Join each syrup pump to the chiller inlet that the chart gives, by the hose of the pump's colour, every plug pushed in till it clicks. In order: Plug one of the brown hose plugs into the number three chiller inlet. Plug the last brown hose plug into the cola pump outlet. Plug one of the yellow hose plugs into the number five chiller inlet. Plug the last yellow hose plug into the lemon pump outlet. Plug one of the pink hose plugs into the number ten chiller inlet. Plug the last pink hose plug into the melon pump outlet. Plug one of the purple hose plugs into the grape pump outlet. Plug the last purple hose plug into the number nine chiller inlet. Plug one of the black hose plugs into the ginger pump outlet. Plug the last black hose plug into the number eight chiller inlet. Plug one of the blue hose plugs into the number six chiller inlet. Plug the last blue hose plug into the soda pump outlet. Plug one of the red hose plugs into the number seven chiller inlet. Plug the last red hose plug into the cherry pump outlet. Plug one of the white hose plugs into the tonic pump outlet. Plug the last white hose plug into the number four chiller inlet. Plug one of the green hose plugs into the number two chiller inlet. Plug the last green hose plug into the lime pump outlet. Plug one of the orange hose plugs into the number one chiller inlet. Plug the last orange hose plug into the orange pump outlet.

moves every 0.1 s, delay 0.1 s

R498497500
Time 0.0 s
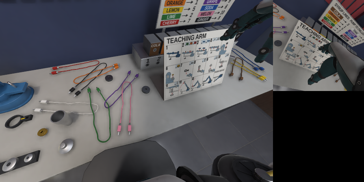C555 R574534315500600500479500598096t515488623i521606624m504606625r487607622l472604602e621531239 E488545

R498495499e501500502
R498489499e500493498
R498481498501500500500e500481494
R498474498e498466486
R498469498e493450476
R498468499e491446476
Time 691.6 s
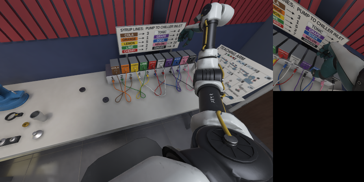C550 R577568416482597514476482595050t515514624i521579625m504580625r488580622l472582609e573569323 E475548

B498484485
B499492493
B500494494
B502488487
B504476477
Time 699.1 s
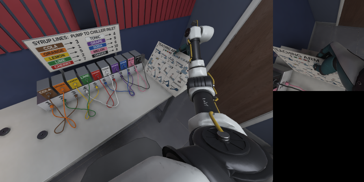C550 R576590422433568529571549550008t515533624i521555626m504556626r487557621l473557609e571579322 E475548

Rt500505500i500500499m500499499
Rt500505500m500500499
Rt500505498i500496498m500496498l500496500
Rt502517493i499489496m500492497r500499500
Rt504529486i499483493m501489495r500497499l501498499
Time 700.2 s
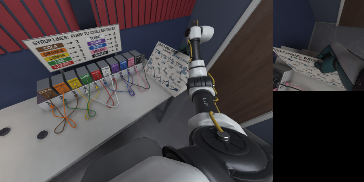C550 R576590422433568529571549551000t514540624i518552625m503552626r488554620l471551610e571579322 E475548

hold
R498494496
R495489494
R491482492
R488478490
R488476489
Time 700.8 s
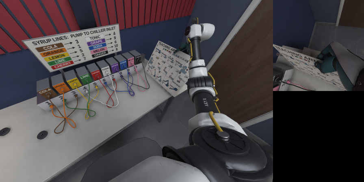C550 R574586420433568529571549550000t514540624i518552625m503552626r488553620l472550609e571579322 E475548

R488477489
R492483492
Rt505532483r500499500l500499500
hold
R500498498500500501500
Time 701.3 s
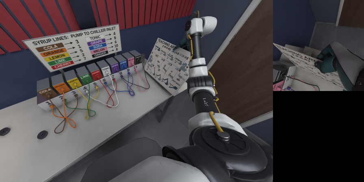C550 R570579417433568529572548550000t514540624i518552625m503552626r488553620l472549609e571579322 E475548

hold
hold
R500489494500499501500
R501480488500498501500i502482491r500499500l499500500
R502469482501496501500
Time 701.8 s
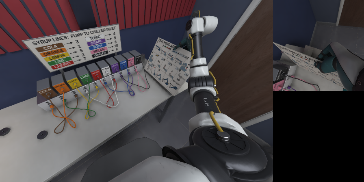C550 R570578416432567529571549551000t514540624i518552625m503552626r488552620l472549609e572578321 E475548

R502463477501495501500
R500460475502495501500
R498460475502494501500
R495462475503493501500
R491464474504491502500
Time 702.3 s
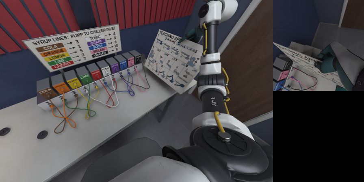C550 R570560406429566525566548558000t514540624i519552625m503552626r488552620l471549609e579573319 E475548

R484469473504489502500
R478474472503486501500
R472483474502484501500m502490495r500499500l501499499
R467489475501482501500
R463494476501481501500
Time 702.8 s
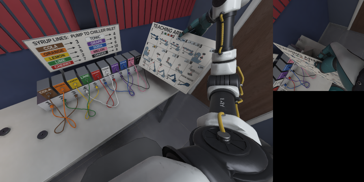C550 R560549393424564513550545573000t515540624i519552625m504552626r488552620l472548609e587569315 E475548

R462496477501481501500
R462498477500482501500
R463499476500482501500t504532484r500498499
R463499475500483501500
R465498474501483502500
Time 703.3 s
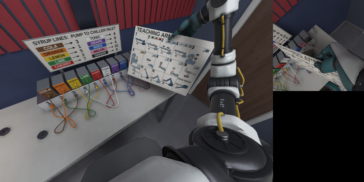C550 R542549381423563489525545586000t515539624i519552625m505552626r488551620l472548609e587570314 E475548

R466498473501484502500
R468498472500484501500
R470499474500486501500
R475498478500488501500
R486499487
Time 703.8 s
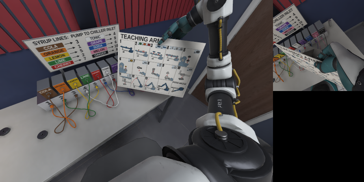C550 R527549369427562472503544590000t515539624i519551625m505551626r488551620l472548608e586572315 E475548

R495497494
hold
hold
hold
hold
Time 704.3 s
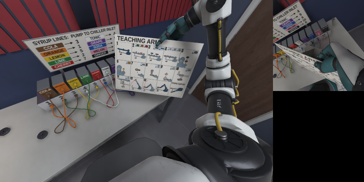C550 R524549365428562468497544590000t515539624i519551625m505551626r488551620l472548608e585573315 E475548

hold
R498498499
hold
hold
hold
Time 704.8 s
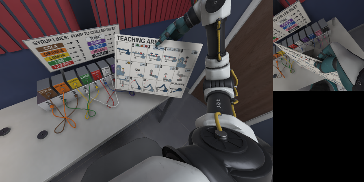C550 R524549366428562468497544590000t515539624i519551625m505551626r488551620l472548608e585573315 E475548

hold
B498500506
B494501516
B489502528
R499497497 B485503540
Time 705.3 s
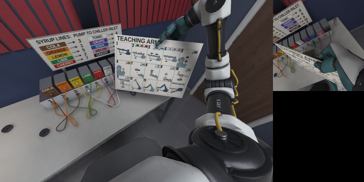C550 R524549365428562468497544590000t515539624i519551625m505551626r488551620l472548608e586573314 E475548

B481504551
B477504560
B474504569
B472504574
B471505579
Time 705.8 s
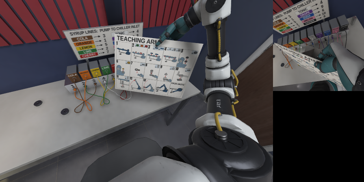C550 R524549365428562468497544590000t515539624i519551625m505551626r488551620l472548608e585573315 E475548

B469505582
B469504584
B469504583
B470504579
B471505575
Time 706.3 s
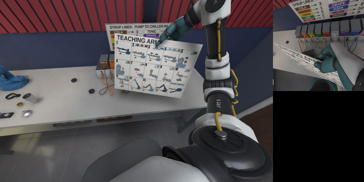C550 R524549366428562468497544590000t515539624i519551625m505551626r488551620l472548608e587573315 E475548

B474504570
B478504561
B481503552
B484503541
B489502530
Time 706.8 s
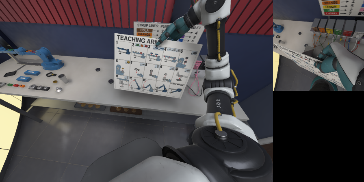C550 R524549366428562468497544590000t515539624i519551625m505551626r488551620l472548608e586573315 E475548

B494501517
hold
R499498501
Ri501483492m499491496
hold
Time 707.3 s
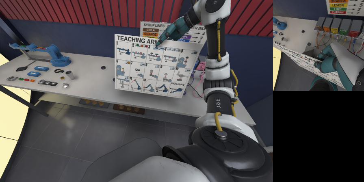C550 R524549366428562468497544590000t515539624i519551625m505551626r488551620l472548608e585573316 E475548

Rt505532483m500492496
Ri501482491m501494497r500498499l501500500
hold
hold
R495503496i499484493
